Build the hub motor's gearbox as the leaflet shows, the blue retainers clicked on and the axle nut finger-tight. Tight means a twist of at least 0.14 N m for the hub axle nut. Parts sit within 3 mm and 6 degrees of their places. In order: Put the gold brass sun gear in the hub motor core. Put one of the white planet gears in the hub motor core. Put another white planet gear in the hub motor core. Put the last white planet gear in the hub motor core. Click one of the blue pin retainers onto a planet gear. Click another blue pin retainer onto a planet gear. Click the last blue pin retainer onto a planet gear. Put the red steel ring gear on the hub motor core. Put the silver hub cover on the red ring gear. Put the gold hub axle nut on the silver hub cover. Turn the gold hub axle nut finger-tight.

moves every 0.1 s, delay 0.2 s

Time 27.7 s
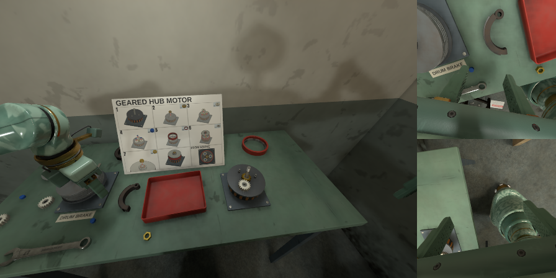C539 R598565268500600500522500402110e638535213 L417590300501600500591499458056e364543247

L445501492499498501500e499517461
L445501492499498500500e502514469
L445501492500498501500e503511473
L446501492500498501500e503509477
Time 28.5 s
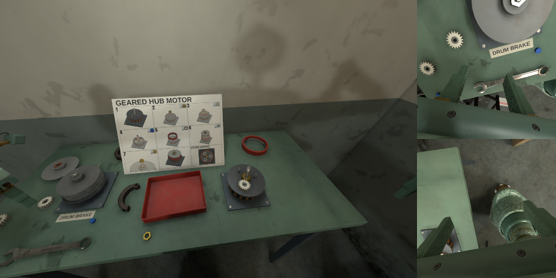C539 R598565268500600500522500402110e638534214 L371591294501600500593499463056e364553223

L446505492499498501500e502509500
L449511492499498501500e501509505
L458525493500498501500e503516503
L470536495500498501500e504520503
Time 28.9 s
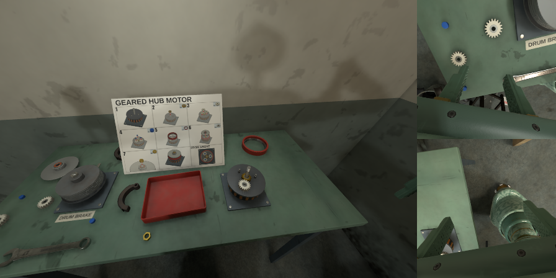C539 R598565268500600500522500402110e638535214 L349593291501600500594499466056e365557223

L483536497500498502500e505519501
L493530498
L499519499500499501500
L500509500
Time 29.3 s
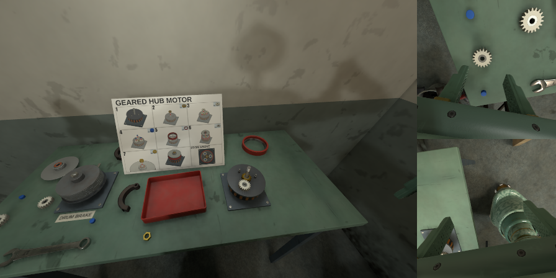C539 R598565268500600500522500402110e638534213 L338606289501600500595499469056e367564224

hold
hold
hold
L498510503500496500500
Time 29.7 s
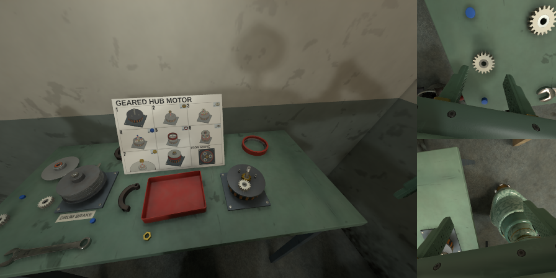C539 R598565268500600500522500402110e638534214 L338610289500600499595500469056e367565224

L497520507500493500500
L497522506501495500500e502509505
L499518502501498501500e503510501
L500513500e502507501
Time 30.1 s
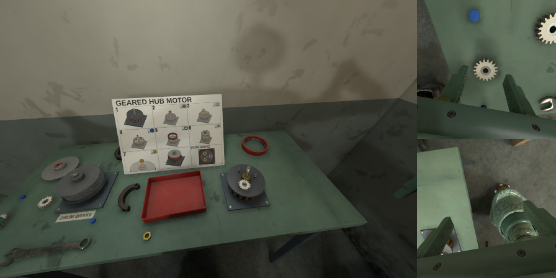C539 R598565268500600500522500402110e638534213 L337616291500600500597500475056e367566226

L500507499500500500500e501503500
L500503499e501502500
hold
hold
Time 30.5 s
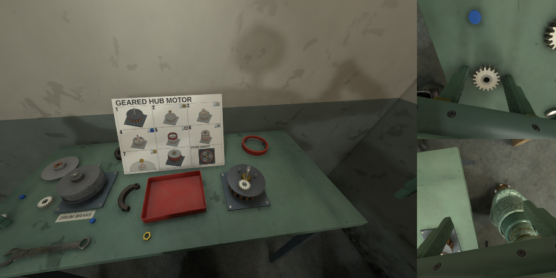C539 R598565268500600500522500402110e638534213 L337620291500600500597500476056e368568226

hold
L500501500500500500460
L500501499500500500460
L500501499500499500461
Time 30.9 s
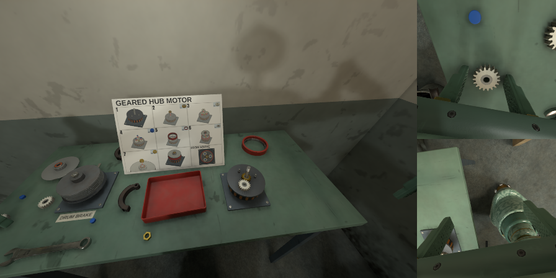C539 R598565268500600500522500402110e638534214 L337620292500600500597500476039e368568226

hold
hold
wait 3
L500489500500502500500
L500476500500503500500
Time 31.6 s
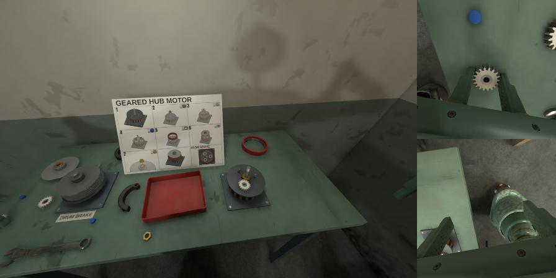C539 R598565268500600500522500402110e638534214 L337620291500600500597500477038e368568226

L504460501500504500500e495485500
L510453501499506500500e495484501
L522455503499507500500
L535463505500507499500
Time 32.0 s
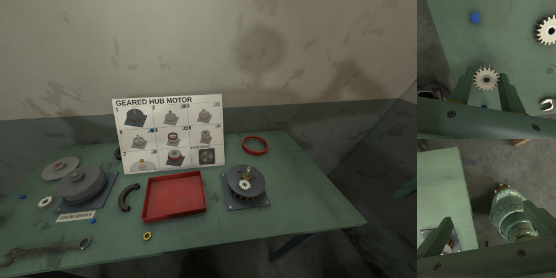C539 R598565268500600500522500402110e638534214 L338608292500600501596501472038e366563225

L546475507500506499500e497486497
L552486507500506499500e498491500
L554491508499507499500e498493503
L555492508499507499500
